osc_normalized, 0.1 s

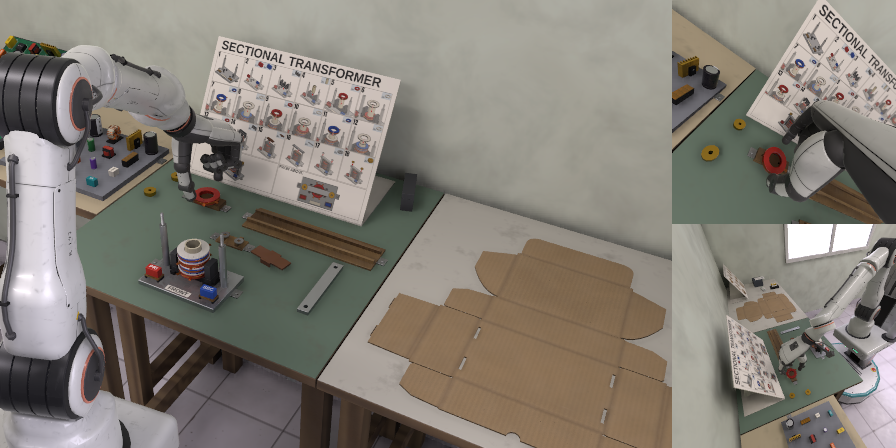R 672 97 51, 2 -1 -100, 98 -20 2, 41, tips 21 23 176, 21 110 178, 9 62 105, -14 57 94, -30 56 84. Base. Camera -479 -549 899, 77 24 -58, 33 -94 5

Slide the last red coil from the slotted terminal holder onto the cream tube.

[0.001, 0.000, -0.012, 0.004, -0.005, -0.007, 0.39, 0.000, 0.000, 0.000, 0.000, 0.000, 0.000, 0.000, 0.000, 0.000, 0.000, 0.000, 0.000, 0.000, 0.000, 0.000, 0.000, 0.000, 0.000]
